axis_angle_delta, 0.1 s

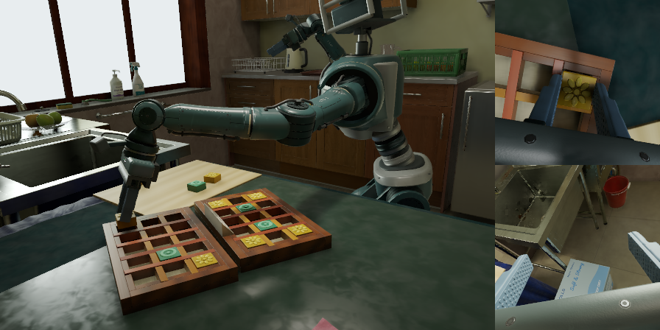R 401 -318 351, 84 16 -51, 12 -99 -11, 110. L 469 711 68, 27 24 -93, 67 -74 1, 36. Base. Camera -9 1340 391, 30 -91 -30, -95 -30 -4

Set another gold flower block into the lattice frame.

left position: 0.0 0.1 -0.3; rotation: 0.14 0.99 0.00 0.5; gripper: 0.0
base: 0.0 0.0 0.0
